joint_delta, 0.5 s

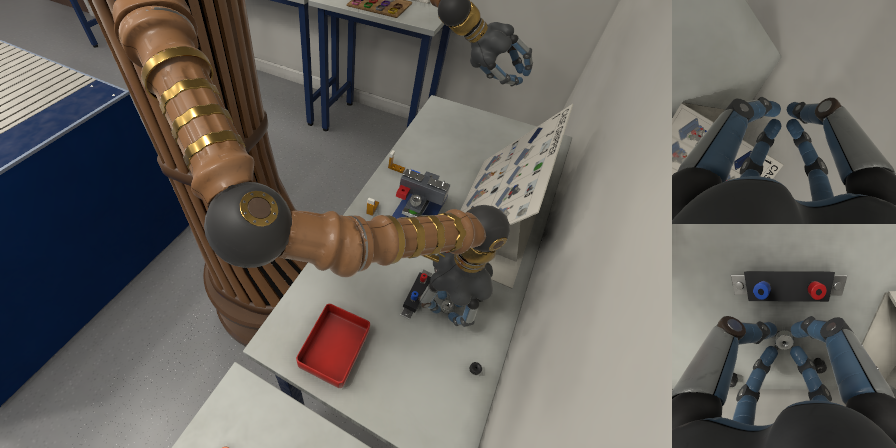R joints 42 69 -108 84 69 -71 7, 704 -228 27, 0 -1 -100, 75 66 0, 36, tips 0 -28 179, 28 0 179, 0 28 179, -28 0 179. L joints 84 75 -115 127 9 -67 -27, 674 459 239, 75 27 -60, -11 95 29, 19, tips 0 19 179, 20 0 179, 0 -19 179, -19 0 179. Torso joints 505. Base. Camera 654 -721 845, -27 57 -78, 90 43 0

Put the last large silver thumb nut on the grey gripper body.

R500501499500500502501483t500507500i493500499m500493499r508500499 L500500500500500500500500t500501500i500501500m500500500r500500500 B500500500
